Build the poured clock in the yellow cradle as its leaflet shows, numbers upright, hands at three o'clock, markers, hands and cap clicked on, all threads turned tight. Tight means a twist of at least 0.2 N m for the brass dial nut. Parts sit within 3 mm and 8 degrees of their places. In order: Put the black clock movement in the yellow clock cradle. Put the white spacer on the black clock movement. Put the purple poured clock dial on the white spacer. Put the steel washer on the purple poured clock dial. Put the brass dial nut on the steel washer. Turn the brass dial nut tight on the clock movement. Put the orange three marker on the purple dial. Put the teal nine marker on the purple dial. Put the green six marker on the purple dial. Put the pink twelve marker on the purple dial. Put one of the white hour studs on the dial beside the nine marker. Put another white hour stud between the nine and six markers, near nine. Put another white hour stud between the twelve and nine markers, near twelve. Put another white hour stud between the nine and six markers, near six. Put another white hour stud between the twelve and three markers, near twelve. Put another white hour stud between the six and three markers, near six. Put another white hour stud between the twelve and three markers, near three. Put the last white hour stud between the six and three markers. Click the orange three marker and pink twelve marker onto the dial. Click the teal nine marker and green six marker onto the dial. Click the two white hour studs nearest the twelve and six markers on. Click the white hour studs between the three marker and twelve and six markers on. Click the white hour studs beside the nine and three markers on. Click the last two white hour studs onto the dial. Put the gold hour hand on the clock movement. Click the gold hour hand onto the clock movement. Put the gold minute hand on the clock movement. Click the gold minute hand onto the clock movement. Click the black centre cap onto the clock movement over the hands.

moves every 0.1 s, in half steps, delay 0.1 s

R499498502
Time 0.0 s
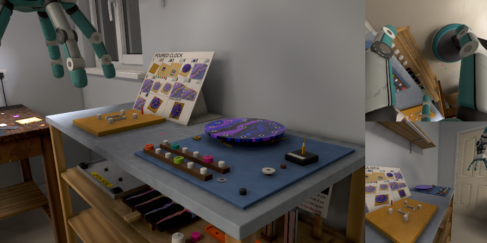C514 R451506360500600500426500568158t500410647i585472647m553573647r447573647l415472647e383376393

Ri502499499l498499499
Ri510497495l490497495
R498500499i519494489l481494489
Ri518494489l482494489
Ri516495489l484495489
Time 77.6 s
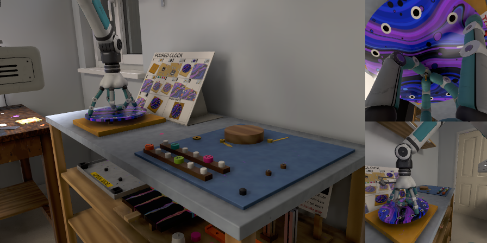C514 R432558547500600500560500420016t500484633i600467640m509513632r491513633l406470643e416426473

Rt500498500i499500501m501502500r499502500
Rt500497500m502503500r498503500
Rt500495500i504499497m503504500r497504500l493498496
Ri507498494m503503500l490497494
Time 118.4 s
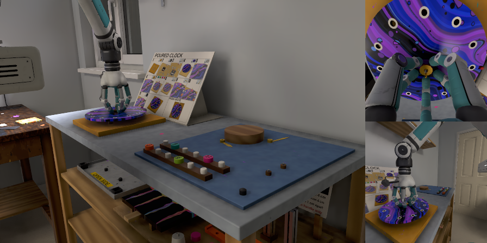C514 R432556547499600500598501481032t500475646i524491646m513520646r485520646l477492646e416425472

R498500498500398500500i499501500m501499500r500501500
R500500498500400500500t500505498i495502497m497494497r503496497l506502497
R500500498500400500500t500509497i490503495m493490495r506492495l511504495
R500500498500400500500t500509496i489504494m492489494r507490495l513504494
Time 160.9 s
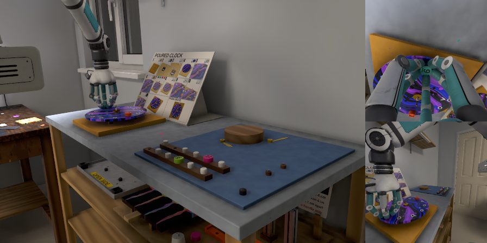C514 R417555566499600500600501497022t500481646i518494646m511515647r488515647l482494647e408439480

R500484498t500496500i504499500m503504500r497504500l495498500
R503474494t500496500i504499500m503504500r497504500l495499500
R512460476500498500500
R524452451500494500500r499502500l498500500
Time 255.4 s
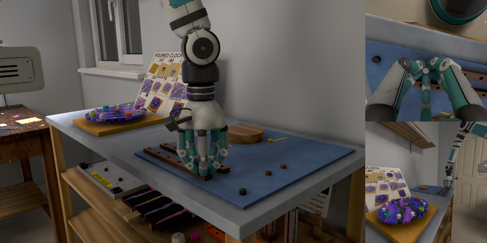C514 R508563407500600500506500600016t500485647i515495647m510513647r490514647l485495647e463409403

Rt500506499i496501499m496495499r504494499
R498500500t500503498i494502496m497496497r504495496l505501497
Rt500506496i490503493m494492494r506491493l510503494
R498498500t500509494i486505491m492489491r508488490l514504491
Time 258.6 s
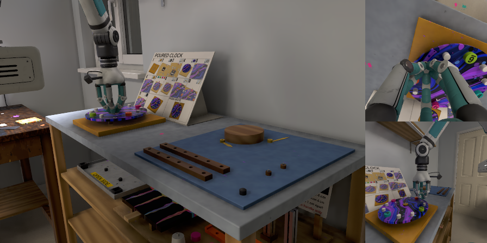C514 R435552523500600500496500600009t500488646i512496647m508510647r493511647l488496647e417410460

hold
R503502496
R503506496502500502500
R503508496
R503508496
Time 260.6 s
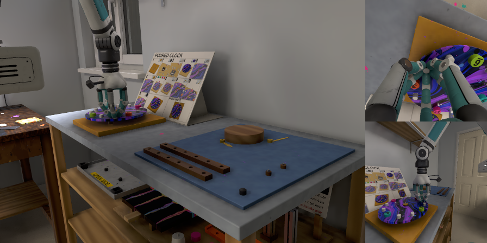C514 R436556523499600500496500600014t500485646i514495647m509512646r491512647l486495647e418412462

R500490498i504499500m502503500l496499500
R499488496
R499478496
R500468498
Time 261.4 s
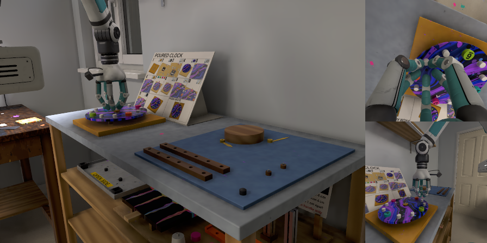C514 R436548523499600501496499600023t500481646i518494647m512516646r488516647l482494646e417408458

hold
hold
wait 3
R501498494
hold
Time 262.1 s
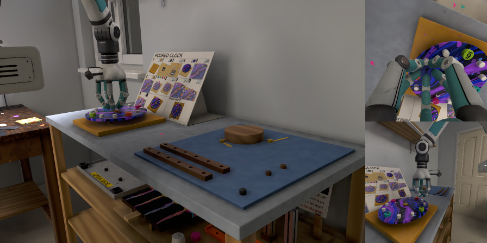C514 R436548523499600500496500600023t500481646i518494647m512516646r488516647l482494646e417408458

hold
hold
Rt500496502i505498502m502503502r498503501l495498502
Rt500480506i525492507m512517506r488516505l475492507
Rt500456506i559481503m527537506r473537505l437479502
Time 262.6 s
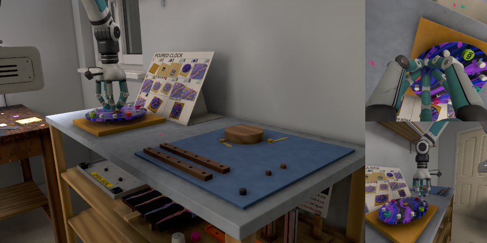C514 R436548522499600500496500600024t500480647i519494647m512516647r488516647l481494647e417408458

Rt500444501i574476490m534547500r465549500l421475488
Rt500451495i562480482m530541495r470542495l431478476
Rt500471493i542486478m518526493l464489481
Rt500487495l484494487
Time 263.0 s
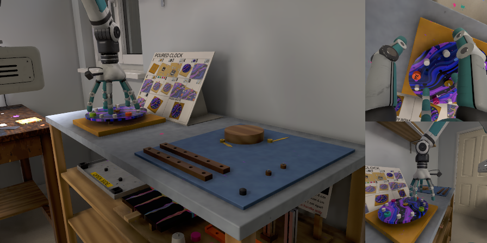C514 R436548522499600500496500600137t500423651i590471645m544561651r455562651l404469643e417408458

Ri512496490l493498494
Rl493498494
Rl496499496
R501498504500498500500t500509500i501500499m498497500r502498499l498499497
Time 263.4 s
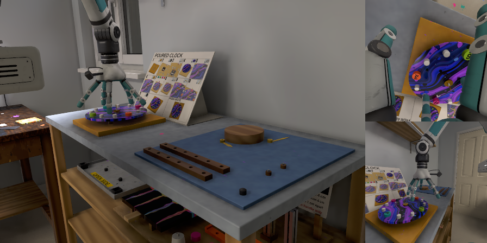C514 R436548522499600500496500600158t500410646i611464631m552573647r448572647l391465633e417408458

R504500515500496500500t500513500m496494500r504495499
R511502532500494500500t500512500m495492500r505492499
R521506556500490500500t500508500m494492500r505492500
R527508571500486498500t500506500m494492500r506492500
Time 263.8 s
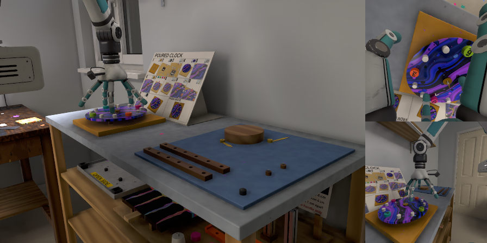C514 R437549527499600500493500600146t500422646i613463629m548567647r452567647l391465633e418411460

R527508573500484498500t500505500m494492500r503496500
R520504562500486500500t500504500m498496500r503496500
R514502541502492500500t500499500m501500500r500499500
R507500519502496498500t500503501i498501502m496494501r506492501l497499497
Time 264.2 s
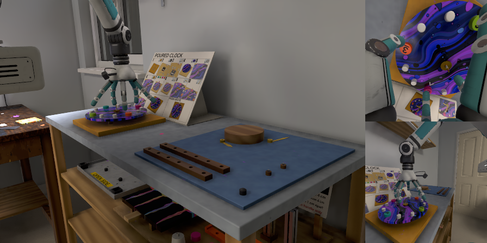C514 R442551541500600499483501599129t500428647i613463629m542558647r456560647l392465633e420422468

Rt500497500i501500500m499499500r501499500l496499496
Rt500501500r501498500
Rt500506500i500500501m497497500r503496500l496499496
R500498498t500519500i495502505m491487500r510486500l499499499
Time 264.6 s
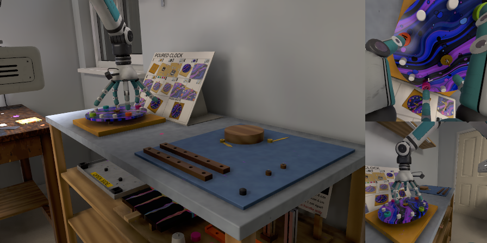C514 R444551545500600500480500598125t500428647i613463629m541556647r459556647l392465633e421423469

R500502498t500501500i499500500m500499500r501499500l496498496
R500508500t500494499m503504499r497505499l496499496
R498514500t500492499i503499497m504506499r495507499
R498518498500500502500i502499498l496499496
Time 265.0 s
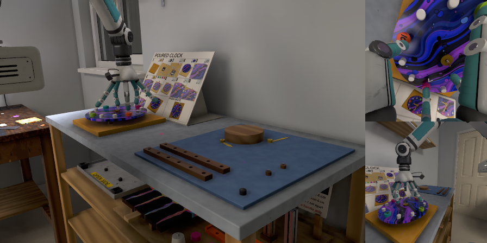C514 R444552546500600500480500598114t500434647i609465632m538552647r462552647l391464633e421424470

R498520498l496499496
R499528496i504499496r500501501l496498496
R499536496
R499542494t500503501r499502502
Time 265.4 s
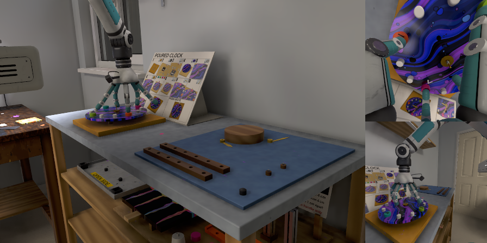C514 R444554546501600501481500598120t500430646i609464632m540555646r461553645l392465633e421426471

R501544492r499503502
Rt500505502l496499496
Rt500506502r498504502
Rr498505502
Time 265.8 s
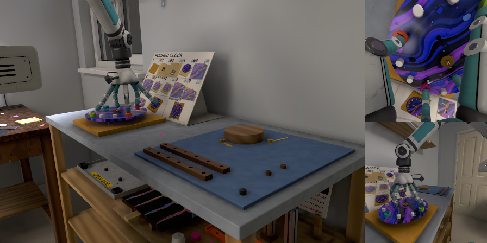C514 R444554546502600501481500598120t500429645i610465632m540555646r461553645l391464632e421427472

Rt500507502r497505503
R499538492t500506502m501502500r496507503
R499530492r495508503
R497512493499502506500t500506502r495509502
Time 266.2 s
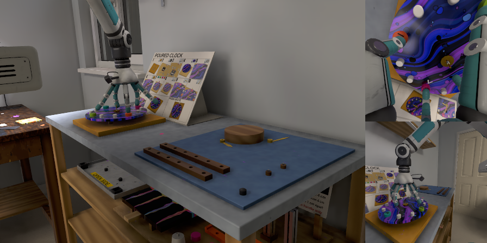C514 R444554546503600501481500598120t500430646i610465632m540555647r461553646l391464632e421427471

R489488494499510506500
R464476500499530506500r494509500
R432476507499554504500t500498499r499501499
R414488504500564502500t500496499r502496499
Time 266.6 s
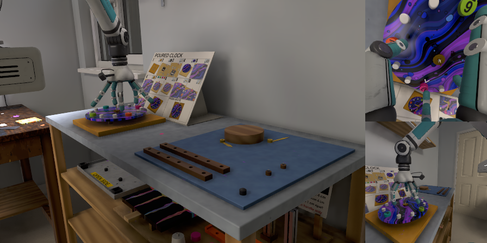C514 R438551547500600500498500600124t500435648i610465632m541556647r456562648l390464632e419424470

R420498503500560500500t500496499
R441500503500546500500
R463500502500530502500
R480500499500516502500
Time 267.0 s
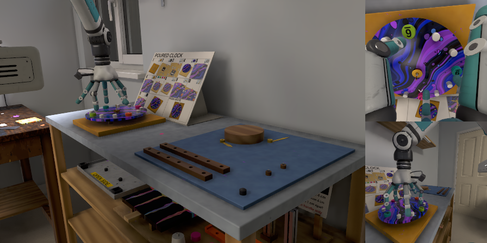C514 R422551548500600500538500593123t500431647i610465632m541556647r459557647l390464632e411422471

hold
R498498498
hold
hold
R499506496502500498500
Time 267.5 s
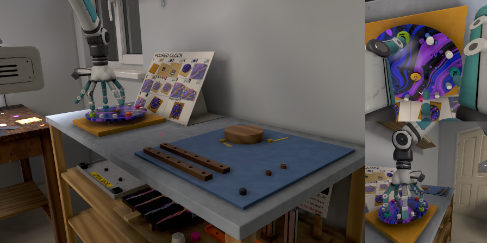C514 R421551549500600500542501591123t500431647i610465632m541556647r459557647l390464632e410422471

R499514496t500501499i503499497m499499500l497499497
R498518498t500500499m500499500
R500520498t500507500i502499498m496494500r503495500l498499498
R501524496t500517500i499500501m491487500r509488500l501500500
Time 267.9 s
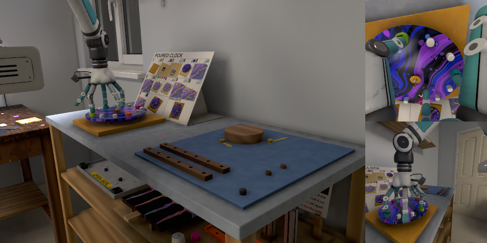C514 R421554549500600501542499591122t500431646i610465632m540555646r459557647l391464632e409423472

R499534496t500525499i496501503m487482500r512483499l504501503
R499540494t500502501i504499496m500500501r498502500l496499496
R501546494t500499501m502502501l491498492
Ri505498495m503503502r493510500l490497491
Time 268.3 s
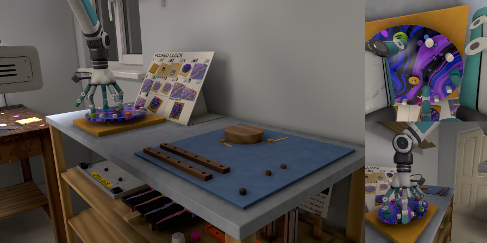C514 R420554549499600501542500591108t500434646i608465634m537553645r467545647l396466637e410425473

Rm504504502
R500546490m504505502l497499497
Rt500500502m504506503
R500544490t500501502r500500499
R500536490t500498502m507510502r498502499
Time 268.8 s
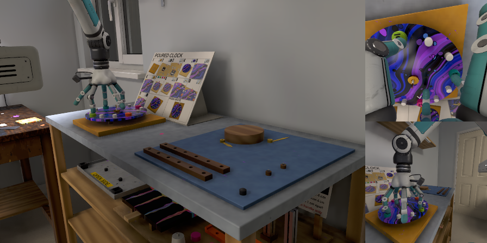C514 R421554549498600501542500591116t500432646i613463629m538551645r461554647l388464630e410425473

R499524492t500493501m510514501r496505499
R500500500499504496500t500488501m513519500r494508501
R500478514499508496500t500482499m517524497r493509500
R497476542499516496500t500484498m514520495r493509500
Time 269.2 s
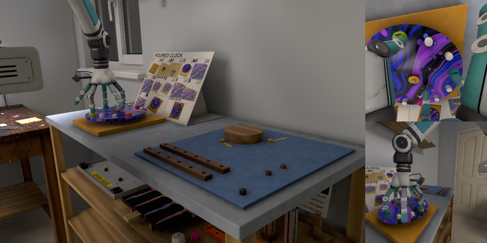C514 R421554549498600501543500590130t500427648i613463629m543559648r457559646l388464630e410424472

R497486556498520498500t500489499m504506499r494508500
R499498546500516500500t500495500m498498501r496506500
R499500528502510500500t500500501m496494502
R500498512t500502500
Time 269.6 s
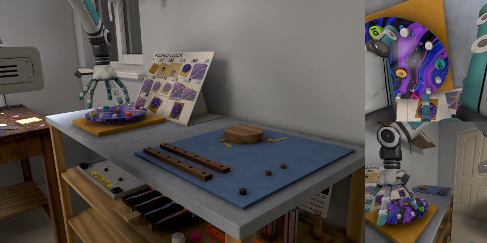C514 R420551560500600499554501584158t500410646i613463629m554575645r449570647l388464630e409431476

Rt500502500m499498501
hold
hold
R498506498500502498500
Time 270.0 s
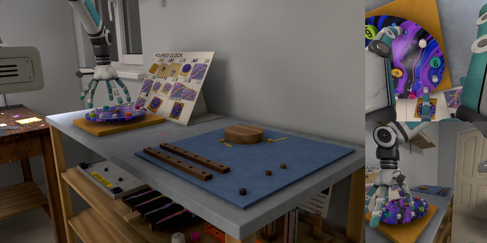C514 R420551562500600500555500583158t500413647i613463629m552571647r449571647l388464630e409432477

R498512498t500501500m499499500r501499500l499500499
R498518498t500503501i500500501m498498501r502497501
R501520496t500512503i497501503m493491503r507491503l501500501
R501522496t500501500i500500501m499499500r501499500l499499498
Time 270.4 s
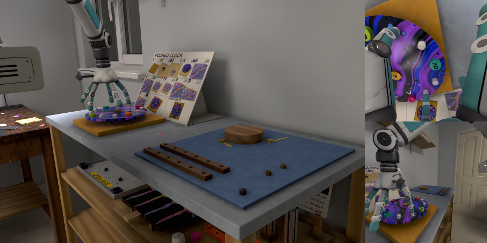C514 R420554562501600500556500583156t500413647i613463629m550569647r449569647l389464631e409434478

R499532494t500511503i497501503m496494502r506493503l500499500
R499538494t500523504i495502504m491488502r512484504l502501502
R501542494t500528505i493502506m489484503r515480505l505502504
R501548494t500537503i494502505m486480501r520473504l506502505
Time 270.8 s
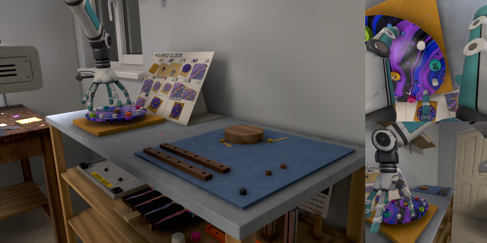C514 R420554562501600499556500583148t500413646i607465634m543559650r449570646l391464633e409436479

R501552494t500539502i496501503m489484500r522471504l506502505
Rt500537502i497501502m493491499r521472504l506502505
Rt500504500i511497490m515521496r503495501l492497492
Ri513496489r503494501l490497491
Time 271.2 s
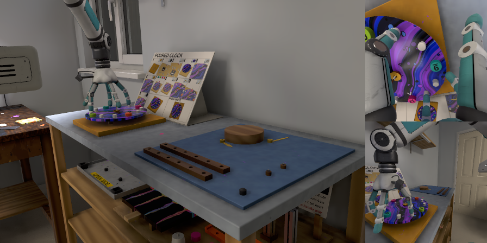C514 R420555562502600497556501583132t500417646i600467640m531542650r450571646l398467638e409438479

Ri514496488r504494502
Rt500506502r505495502
Rt500507503i504499496m502503499r506495503
R500544490t500509503r507494503
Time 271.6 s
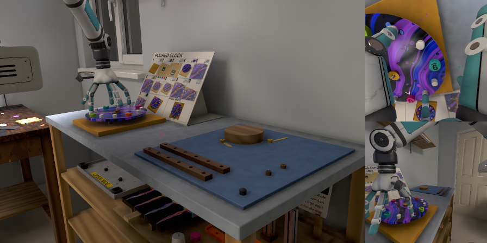C514 R420555563502600498556500583153t500413644i612464630m547565647r448568644l388464629e409438479

R500536490t500507504i502499498m502503500r506497504
R500518488t500505504m503505500r505499505
R505490485m503504500
R517474470i501500499r504498504
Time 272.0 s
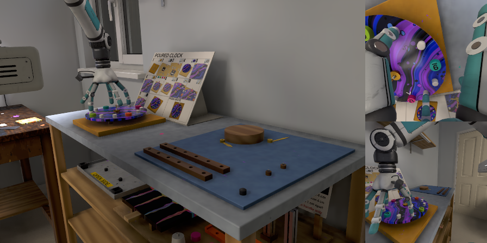C514 R420554562501600498556501583155t500416647i613464629m550570647r450570647l388464629e409437479

R544472442t500501501
R557482422t500497499r498501499
R555494426t500496499i501499499r497502498
R541502444t500496498r497502497
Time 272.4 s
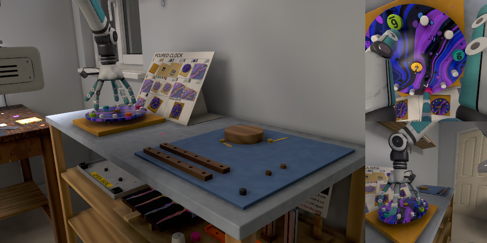C514 R430550550501600500556500583154t500416648i611464631m551571647r452568649l388464629e413425472

R526502462r498502498
R514500478i501500499
R506498489
hold
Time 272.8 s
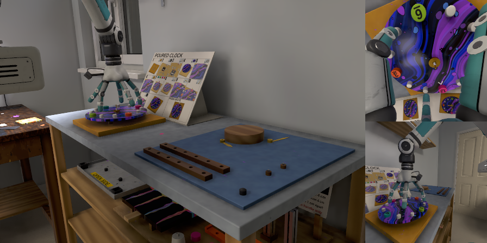C514 R435551543500600500556500583158t500413646i613463629m551571647r449570647l388464629e416420469

hold
R502506498500498502500
R502514498t500502500m499499500r501499500
R500520498t500504501i499500501m499498501r501498501
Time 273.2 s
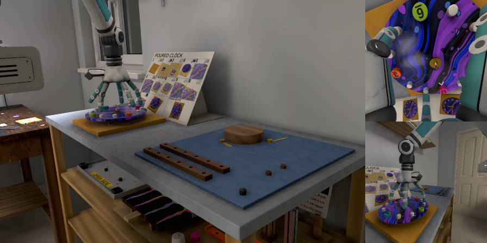C514 R436552543500600500555500583158t500413646i613463629m551571647r449570647l388464629e417421469

R498522498t500509502i497501503m496494502r504494502l503501503
R498522498t500501500i499500500m500499500r501499500l499500500
R501532496t500507502i499500501m497496501r504494502l501500502
R501538496t500518504i498501502m493491503r510487504l505501504
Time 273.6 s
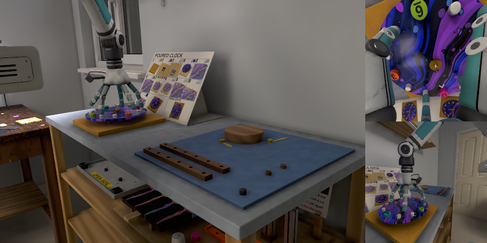C514 R436554543500600500555500583154t500414646i611464631m549567648r449570646l388464630e417423470

R499544494t500524504i496501504m490486503r513483505
R499548494t500535504i494502505m485480502r519475505l507502506
R499552494t500539503i493502505m486481501r522472505l504501503
Rt500537503i494502505m491488500r521472505l502501502
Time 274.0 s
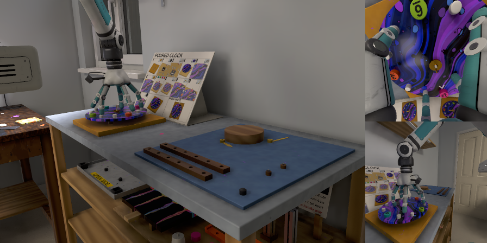C514 R436555543502600498555501583141t500414646i606466635m537550651r449570646l397466638e417425471

Rt500504501i508498493m514519496r503496501l495499496
Rt500503501i509497492r503495501l494498495
R499552494t500504501i507498494r504495502
Ri504498496r505496502l496499496
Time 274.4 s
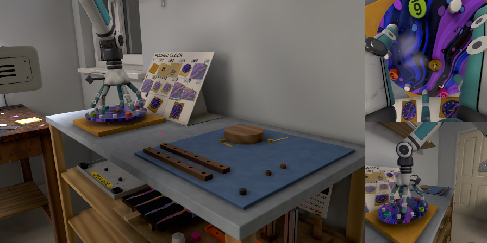C514 R436555544502600498555501583149t500413645i610464632m545562649r448568645l395466636e417425472

R498548489t500509502m501502499r507496503l496499497
R498540489t500506503m502503500r505499504
R498526489t500504503i501500499m503505499r504501504
R498502489505496507500t500504504l496499497
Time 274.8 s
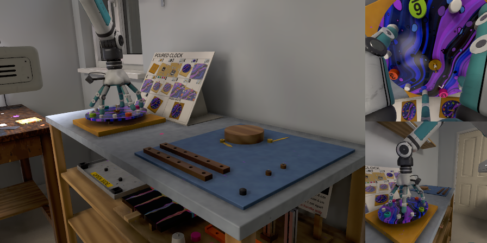C514 R436555544502600498555501584154t500414645i612463629m549567647r448568645l393465634e417425472

R497482491505486505500m502502500r504501503l496499497
R492474497505458505500t500501501m501501500l496499496
R484476499504434503500t500498499r501500500l497499497
R478488498502424500500t500496498r498500498l497499497
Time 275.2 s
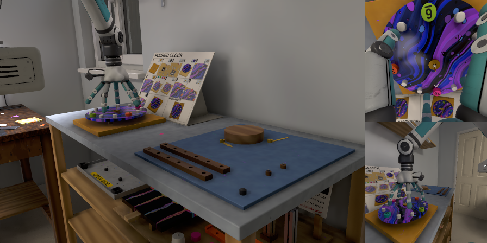C514 R434551543500600499534501594154t500417648i613463629m551571647r452570649l390465632e416421469

R476496498502424500500r497501498
R478502498500432500500
R482502499500444500500l497499497
R488502500500460500500
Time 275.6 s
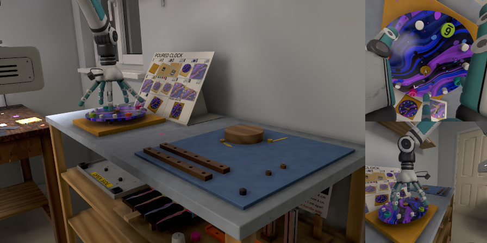C514 R429551544500600500481500598158t500413646i613463629m551571647r449570647l389464631e414420469

R492500499500476500500
Rl497499497
hold
hold
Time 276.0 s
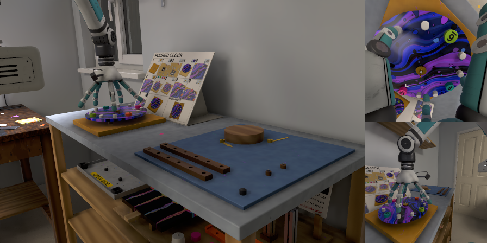C514 R428551544500600500466500594158t500413646i613463629m551571647r449571647l389464631e413420469

R499506496
R499512496502500502500t500502500m499498500r500499500l499499499
R498518498t500504501i499500501m498497501r501498501
R500520498500500500500t500510503i496501503m495493503r505493503l501500501
R501522496t500501501i501500500m499499500r500499500l499500499
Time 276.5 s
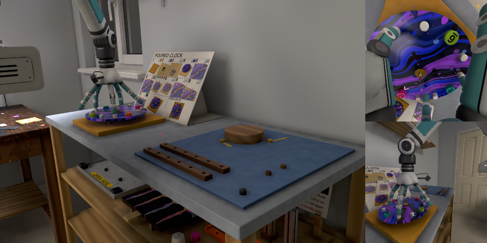C514 R428554544499600500466499594156t500414646i613463629m550569647r449570647l388464630e413421470

R501532496t500508502i499501501m495495502r503496501l501500500
R499538496t500519504i497501503m490487504r507490503l502501502
R499544494t500524504i494502505m487484505r510487503l505502504
R501548494t500535503i494502505m481476504r514481502l505502504
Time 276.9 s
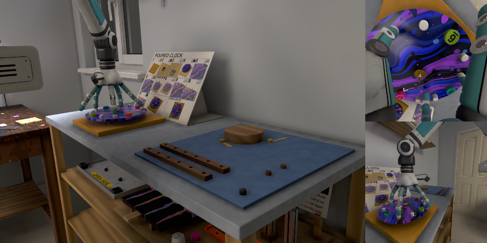C514 R428554544498600499466500594152t500413646i611464631m551569646r453564649l391464633e414423471

R501552492t500541503i494502505m478471504r514481500l506502504
R499552494t500539502i494502505l506502505
Rt500503501i507497494m498496501r486519496l491497493
Rt500503500i509497492m498495501
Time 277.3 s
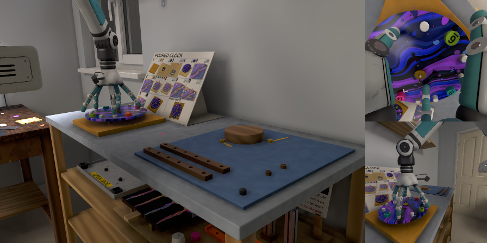C514 R428554544498600498466501594132t500416646i604466637m550570646r469543651l397467638e414424472

hold
Rt500506501m497496502r494508497
R502548490t500509503m495496503l497499497
R502540490t500506503m497499503r498503499
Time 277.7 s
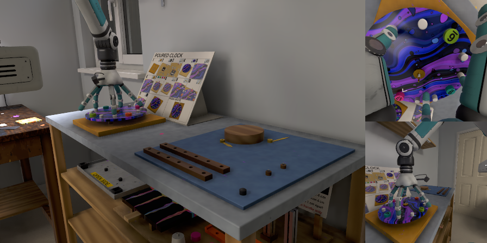C514 R428555545497600499466500594152t500413644i612464629m551567645r453565647l389464631e414424472

R502526490t500504504m498502504r497505500
R501502492503494494500r497504500
R505478495503484494500t500503503m499502502
R519474509505458495500m500501501
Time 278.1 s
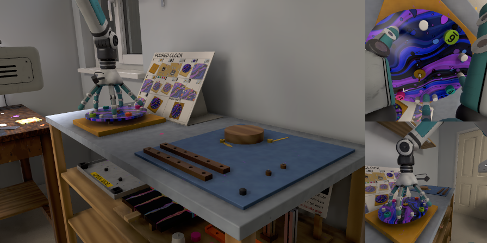C514 R428554544497600498465501594155t500415647i613463629m549569648r449570647l389464631e414423471

R531480519505434497500t500498500m501501499
R533492520500434498500t500497499m502501499
R527500519500444498500t500497498
R516502513502462498500m501500499
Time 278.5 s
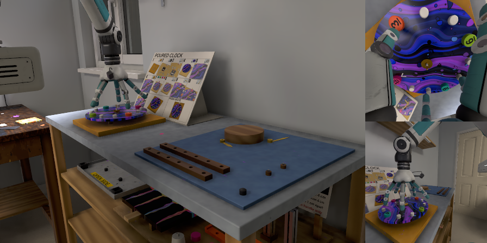C514 R434551548500600499430500572156t500415648i613463629m550570648r449570647l389464631e416423471

R509500506500478500500
R506498501500490500500
hold
hold
